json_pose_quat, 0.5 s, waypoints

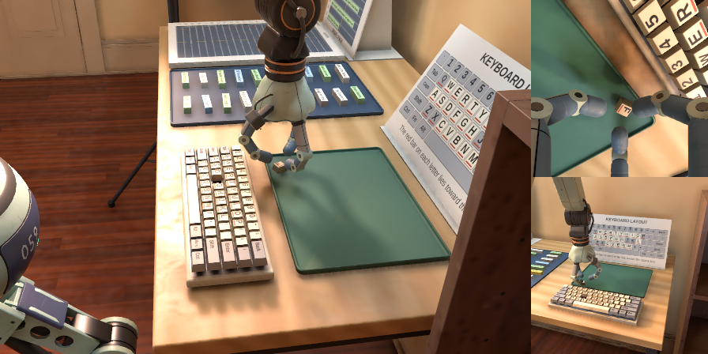R 425 95 24, 0 0 -100, -44 90 0, 30, tips 0 -23 133, 19 11 133, -20 12 132. Base. Camera 325 -637 480, 8 83 -55, 100 -9 1
{"arm": {"position": [0.425, 0.095, 0.024], "rotation": [0.000, -0.227, 0.974, -0.002], "gripper": 0.030, "thumb": [0.000, -0.023, 0.133], "index": [0.019, 0.011, 0.133], "middle": [-0.020, 0.012, 0.132]}, "base": [0.000, 0.000, 0.000]}

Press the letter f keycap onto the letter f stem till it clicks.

{"arm": {"position": [0.425, 0.094, 0.013], "rotation": [0.001, -0.223, 0.975, -0.001], "gripper": 0.019, "thumb": [0.000, -0.017, 0.133], "index": [0.014, 0.008, 0.133], "middle": [-0.016, 0.009, 0.132]}}
